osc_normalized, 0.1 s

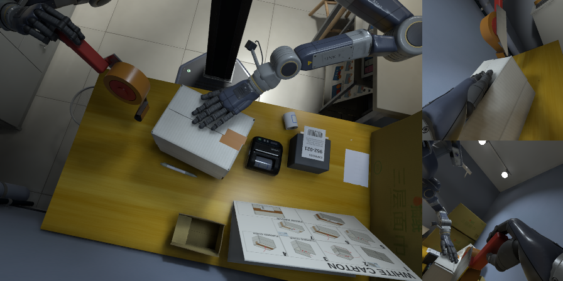R 431 -323 1111, 22 88 -42, 10 41 91, 17, tips 10 29 124, 24 59 125, 7 62 126, -10 43 55, -22 42 51. L 434 49 906, 17 -19 -97, -63 73 -25, 32, tips 55 -104 74, 27 -146 94, 3 -156 98, -18 -147 95, -40 -123 85. Base. Camera 769 33 1645, -30 1 -95, -20 98 7

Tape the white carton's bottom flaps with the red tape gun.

[-0.002, -0.014, -0.007, 0.010, -0.003, -0.001, 0.96, 0.007, 0.004, 0.000, 0.000, 0.000, 0.000, 0.000, 0.000, 0.000, 0.000, 0.000, 0.000, 0.000, 0.000, 0.000, 0.000, -0.001, -0.006, 0.000, 0.000, 0.000, 0.36, 0.000, 0.000, 0.000, 0.000, 0.000, 0.000, 0.000, 0.000, 0.000, 0.000, 0.000, 0.000, 0.000, 0.000, 0.000, 0.000, 0.000, 0.000]
